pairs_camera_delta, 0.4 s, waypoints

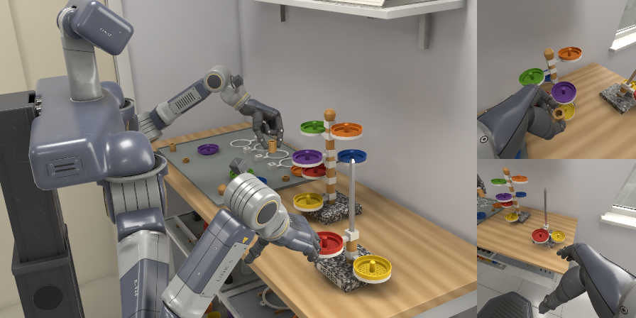R 75 176 1047, -21 67 71, 91 -13 40, 96, tips 15 -12 123, 21 106 124, 4 106 125, -13 107 122, -28 104 102. L 94 -42 1536, 19 98 -9, -96 17 -24, 11, tips 15 -28 125, 15 -63 126, 6 -44 66, -10 -41 60, -21 -40 54. Base. Camera 1631, -7 -93 -37

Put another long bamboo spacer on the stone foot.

R: position x=+0 y=+0 z=+0 rotation rx=+0.1 ry=+0.0 rz=+0.0 thumb thumb_x=+0 thumb_y=+0 thumb_z=+0 | L: position x=+64 y=-12 z=-139 rotation rx=+0.2 ry=+3.1 rz=+1.4 grip=-11 thumb thumb_x=+1 thumb_y=-8 thumb_z=-2 index index_x=+1 index_y=+8 index_z=-2 middle middle_x=+0 middle_y=+0 middle_z=+0 ring ring_x=+0 ring_y=+0 ring_z=+0 little little_x=+1 little_y=+0 little_z=+0 | base forward=+0 left=+0 turn_left=+0.0
